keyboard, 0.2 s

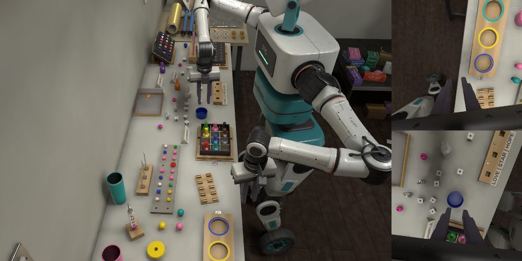R 36 924 1181, 0 100 -1, 100 0 10, 30. L 174 907 637, 0 100 0, -98 0 -22, 25. Base. Camera 1029, 0 69 73, 100 0 0

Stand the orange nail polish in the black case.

R> a23 w41 e2
